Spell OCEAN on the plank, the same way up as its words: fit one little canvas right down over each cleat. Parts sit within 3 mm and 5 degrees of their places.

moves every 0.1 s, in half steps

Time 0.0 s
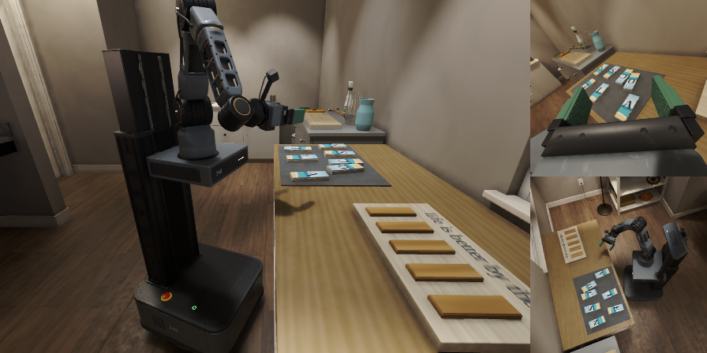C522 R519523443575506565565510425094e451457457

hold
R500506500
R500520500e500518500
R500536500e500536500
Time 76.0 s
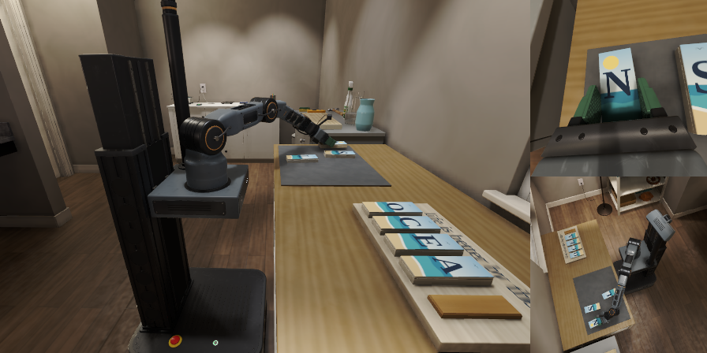C522 R589581576583556505506500400056e498531509

R500452490
R500450480499498498500
R499454458496494501500
R498462437491492504500
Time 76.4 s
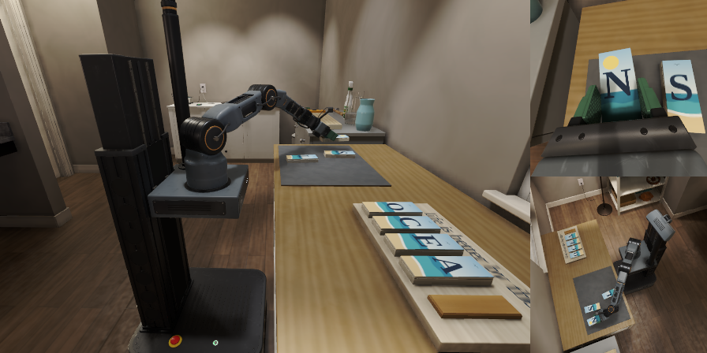C522 R588572570583555506509498400056e497519506

R496474414489492508500
R496486396487492509500
R495494385490494510500
R495498382493496510500
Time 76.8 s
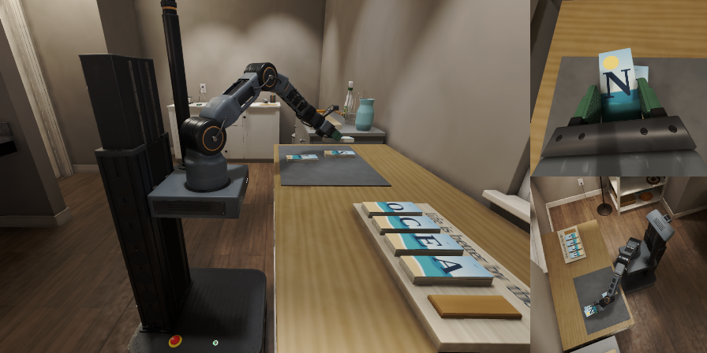C522 R588569548579561506514491401056e496500495

R495500382493498510500
R495500382494498509500
R496498379496500508500
R496498379499500508500
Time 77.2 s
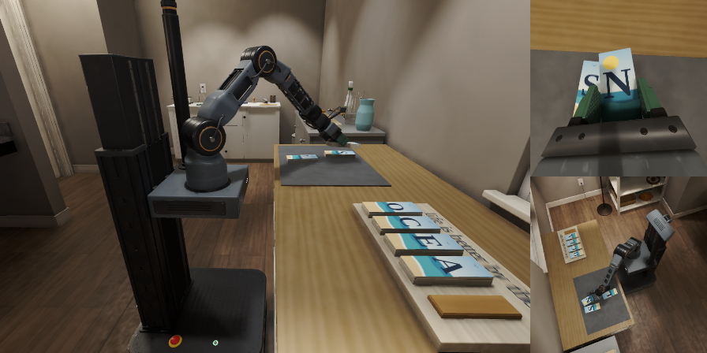C522 R587569524576565505516489402056e494488482

R496498384500502510500
R495500382502504509500
R495500382502504509500
R497500381503504508500
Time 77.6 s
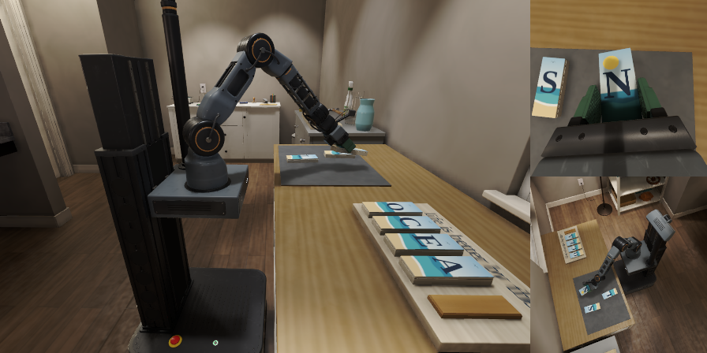C522 R586569499571570505515491402056e493481470

R496498384503506508500
R495500382505508506500
R495500382504508505500
R495500382505510504500
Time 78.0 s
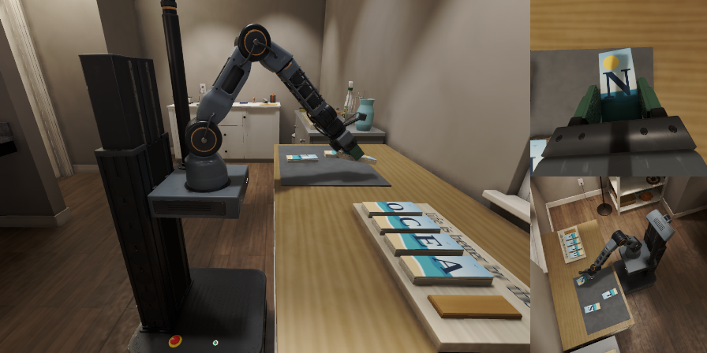C522 R586569475569573503511494401056e491477459

R495500382505510504500
R496500386505510504500
R497500418504506502500
R497500452503504500500
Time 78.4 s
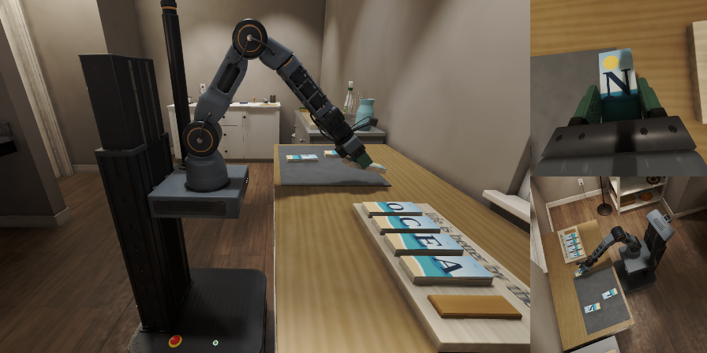C522 R585569455567574502505498400056e489475451

R499500471501504502500
R498500474
R500500473503502500500
R500500473502502499500
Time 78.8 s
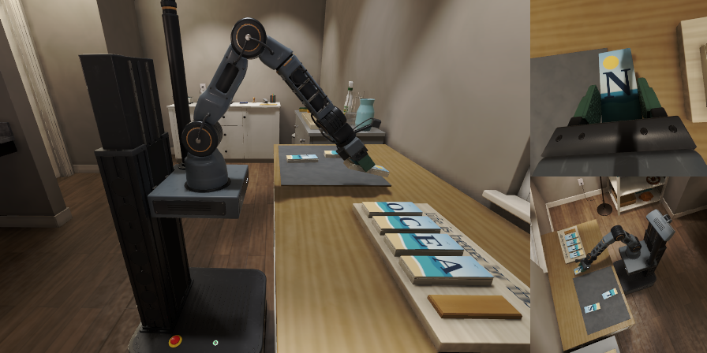C522 R585569449567574502503500400056e489475448

R499500471502504499500
R499500471
R498500450503504498500
R499500414505508496500
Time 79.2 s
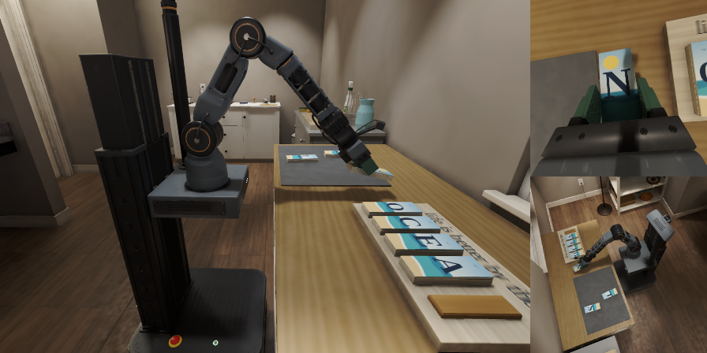C522 R585569440567574501500502400056e489475446

R497500388506510495500
R497500381506510495500
R497500381506510495500
R497500381506508495500
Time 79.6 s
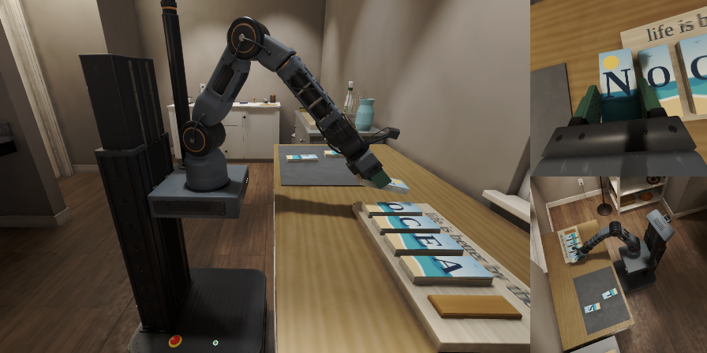C522 R585569415570572500494507400056e490477436

R496500384505508494500
R495500382502508493500
R497500381502506493500
R497500381502504493500
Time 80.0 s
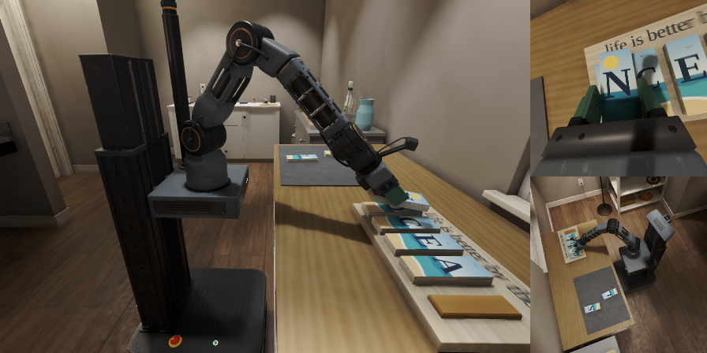C522 R585569391573569499490510401056e491481425

R498502382501504492500
R498502382501504492500
R496502384500502493500
R496504384497500492500
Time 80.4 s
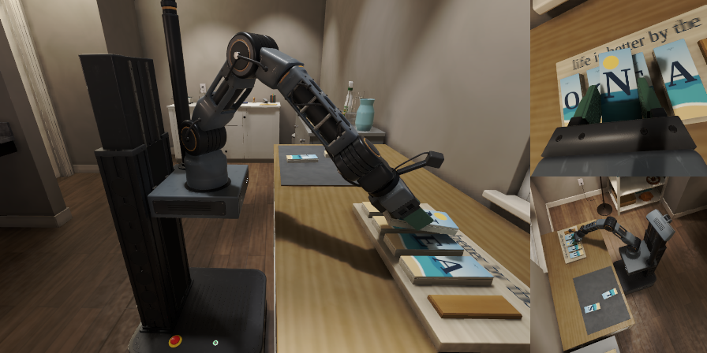C522 R584569366576565499489511401056e493488413

R496506384496498491500
R498508382496498491500
R496508384494498492500
R497508388491496492500
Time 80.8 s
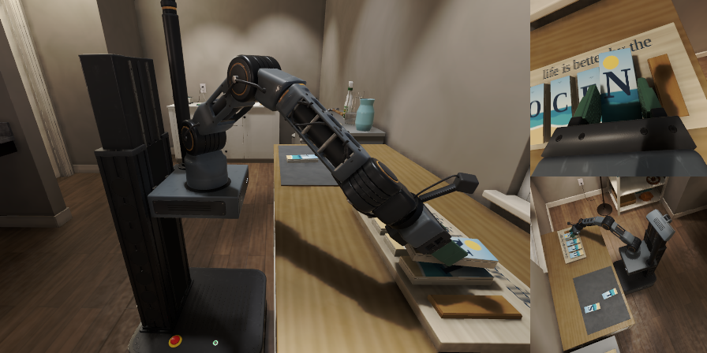C522 R584571342580560498492508401056e494500400

R498508400488494491500
R499508414488492494500
R499506438489492496500
R500502460492494496500
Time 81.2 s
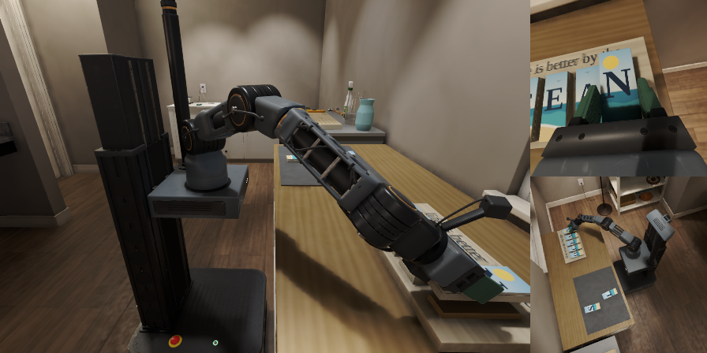C522 R584573326582557499498501400056e494515390

R500500480
hold
hold
hold
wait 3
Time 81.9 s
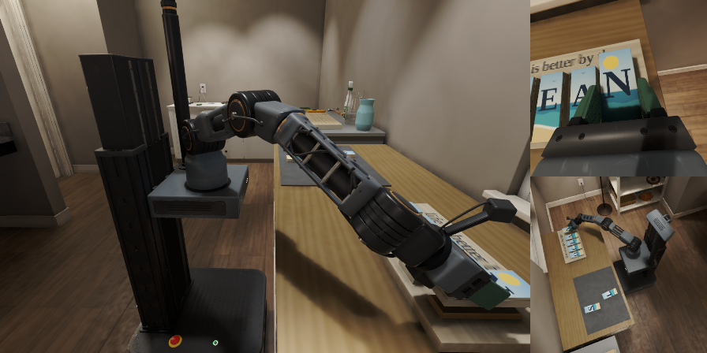C522 R584573324583556499498500400056e494518389

R500504500
R500508500
R500514500
R500518500
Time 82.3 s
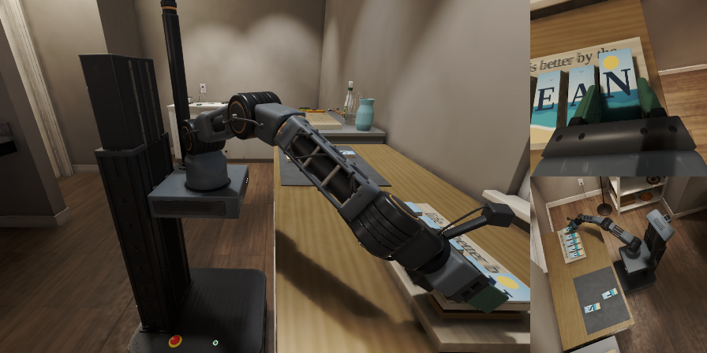C522 R584575324583556499498500400056e494518389

R500522500
R500526500
R500524500
R500522500
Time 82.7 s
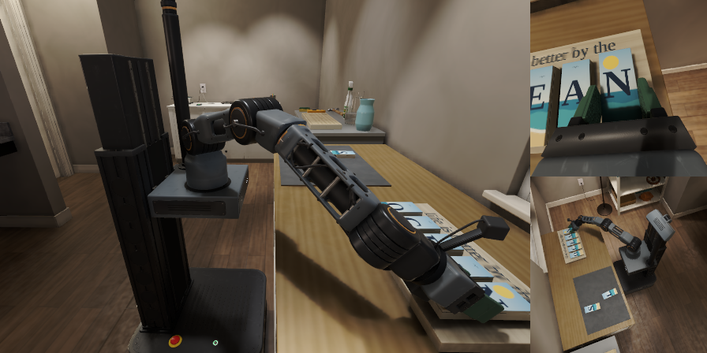C522 R584580324583556498498500400056e495521388

R500516500
R501512502502500499500
R501504502
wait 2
R501504502502500499510
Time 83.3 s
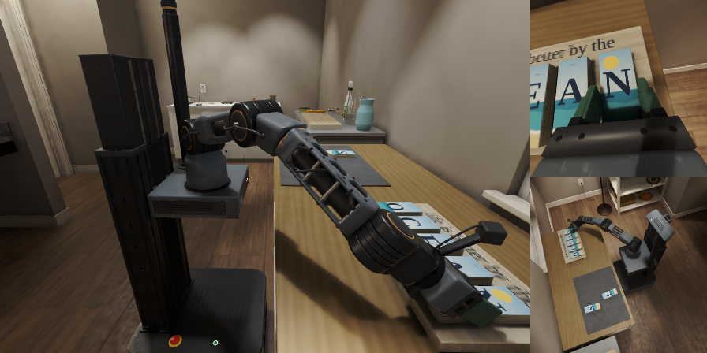C522 R584581324583556499499500400056e495523387

R501504502502500499505
hold
hold
R500494500500500500500
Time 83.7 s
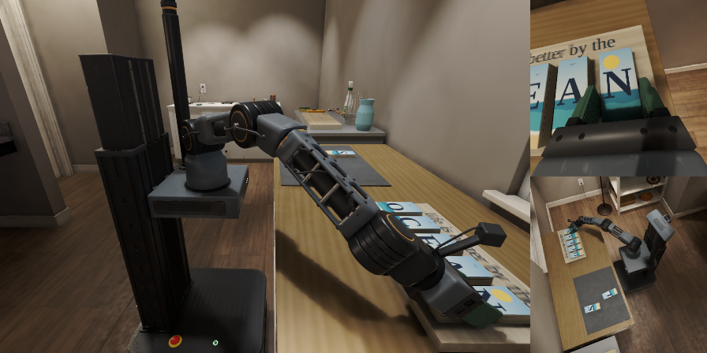C522 R584582324583556499499500400061e495523387

R499486498
R500472500
R500458500
R495448506
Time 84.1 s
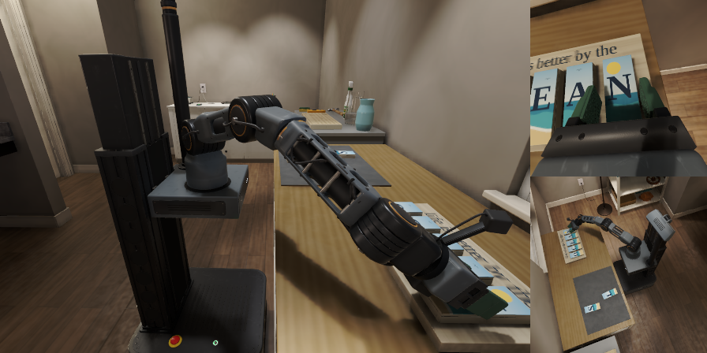C522 R584575324583556499499500400061e495520388

R485438513500500503500
R468436531499500506533
R448438551500500507500
R433452564500500510500
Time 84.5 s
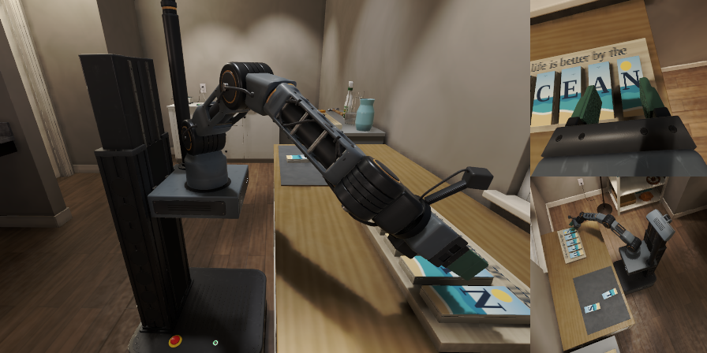C522 R576563332581559498498500400061e490504394

R428464571501498512500
R438480561501498512500
R456490542502500509500
R475496523
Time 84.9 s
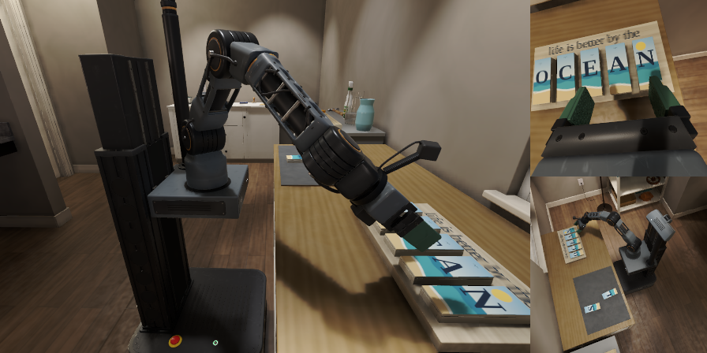C522 R564559343577564498498500400091e482488403

hold
hold
hold
hold
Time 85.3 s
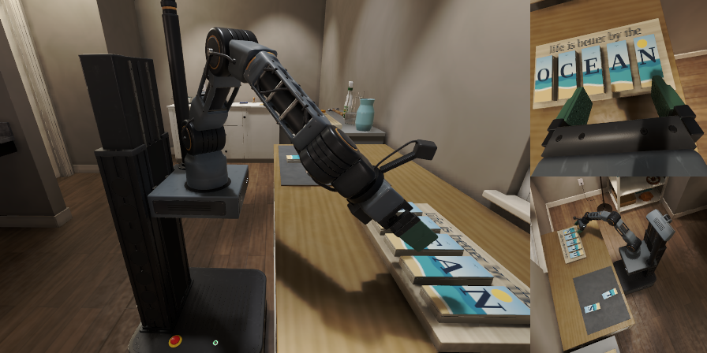C522 R564559343577564499498500400094e482487404

hold
hold
hold
hold
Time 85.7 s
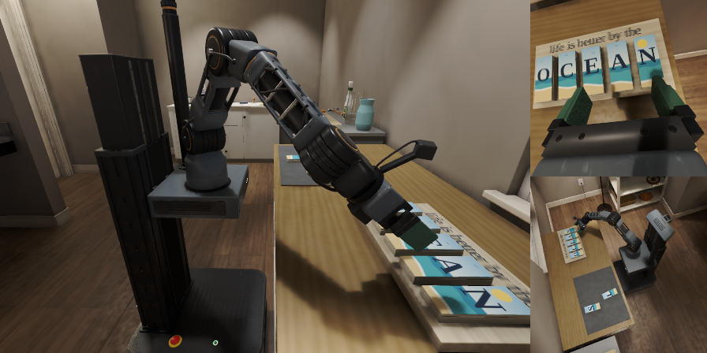C522 R564559343577564499498500400094e482487404

hold
hold
hold
hold
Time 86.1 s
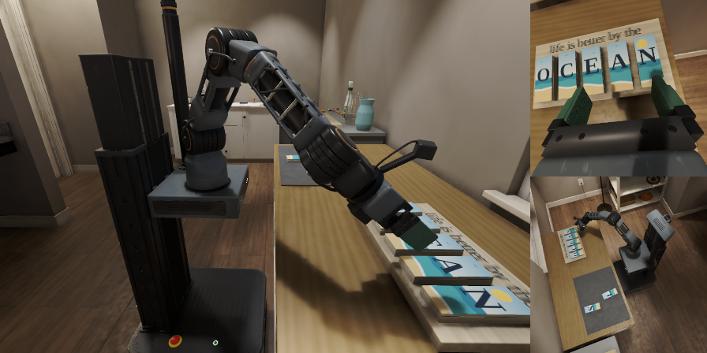C522 R564559343577564499498500400094e482487404

done
